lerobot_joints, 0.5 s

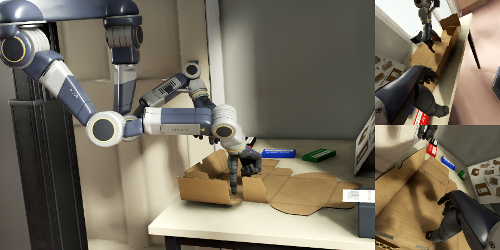R joints -19 47 -13 40 44 -71 -70, 527 108 22, -1 0 -100, 0 100 0, 51, tips 15 1 124, 15 92 125, 6 44 74, -10 40 66, -21 39 60. L joints 108 -5 -51 118 38 -111 -76, 303 320 89, 2 -1 -100, -83 55 -2, 75, tips 15 -2 124, 21 -91 126, 4 -91 125, -12 -93 122, -27 -92 108. Torso joints 588. Base. Camera 1125 -1115 498, -52 83 -21, 85 51 -7
{"right_j1.pos": -19.0, "right_j2.pos": 46.9, "right_j3.pos": -13.0, "right_j4.pos": 40.2, "right_j5.pos": 44.2, "right_j6.pos": -71.1, "right_j7.pos": -69.6, "right_grip.pos": 54, "right_thumb_x.pos": 14.9, "right_thumb_y.pos": 1.4, "right_thumb_z.pos": 124.4, "right_index_x.pos": 15.1, "right_index_y.pos": 92.1, "right_index_z.pos": 125.2, "right_middle_x.pos": 5.8, "right_middle_y.pos": 43.7, "right_middle_z.pos": 74.5, "right_ring_x.pos": -9.9, "right_ring_y.pos": 40.0, "right_ring_z.pos": 66.1, "right_little_x.pos": -21.3, "right_little_y.pos": 38.8, "right_little_z.pos": 59.6, "left_j1.pos": 108.2, "left_j2.pos": -4.7, "left_j3.pos": -50.6, "left_j4.pos": 117.7, "left_j5.pos": 37.6, "left_j6.pos": -110.7, "left_j7.pos": -76.4, "left_grip.pos": 78, "left_thumb_x.pos": 14.9, "left_thumb_y.pos": -1.8, "left_thumb_z.pos": 124.2, "left_index_x.pos": 21.0, "left_index_y.pos": -91.3, "left_index_z.pos": 125.7, "left_middle_x.pos": 3.6, "left_middle_y.pos": -91.4, "left_middle_z.pos": 124.9, "left_ring_x.pos": -12.4, "left_ring_y.pos": -92.7, "left_ring_z.pos": 121.6, "left_little_x.pos": -27.2, "left_little_y.pos": -92.5, "left_little_z.pos": 108.0, "t1.pos": 587.8, "forward.pos": 0.0, "left.pos": 0.0, "turn_left.pos": 0.0}

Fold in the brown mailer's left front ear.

{"right_j1.pos": -19.5, "right_j2.pos": 46.9, "right_j3.pos": -12.7, "right_j4.pos": 36.6, "right_j5.pos": 44.5, "right_j6.pos": -68.1, "right_j7.pos": -72.1, "right_grip.pos": 53, "right_thumb_x.pos": 15.2, "right_thumb_y.pos": 1.7, "right_thumb_z.pos": 123.8, "right_index_x.pos": 15.6, "right_index_y.pos": 91.8, "right_index_z.pos": 125.0, "right_middle_x.pos": 5.8, "right_middle_y.pos": 43.0, "right_middle_z.pos": 74.5, "right_ring_x.pos": -10.1, "right_ring_y.pos": 40.0, "right_ring_z.pos": 66.7, "right_little_x.pos": -20.5, "right_little_y.pos": 38.9, "right_little_z.pos": 59.6, "left_j1.pos": 107.6, "left_j2.pos": -4.0, "left_j3.pos": -51.0, "left_j4.pos": 117.3, "left_j5.pos": 37.7, "left_j6.pos": -110.3, "left_j7.pos": -75.6, "left_grip.pos": 78, "left_thumb_x.pos": 14.7, "left_thumb_y.pos": -2.4, "left_thumb_z.pos": 124.1, "left_index_x.pos": 21.0, "left_index_y.pos": -91.4, "left_index_z.pos": 125.7, "left_middle_x.pos": 3.6, "left_middle_y.pos": -91.6, "left_middle_z.pos": 124.9, "left_ring_x.pos": -12.4, "left_ring_y.pos": -92.4, "left_ring_z.pos": 121.6, "left_little_x.pos": -27.2, "left_little_y.pos": -93.2, "left_little_z.pos": 107.9, "t1.pos": 587.2, "forward.pos": 0.0, "left.pos": 0.0, "turn_left.pos": 0.0}
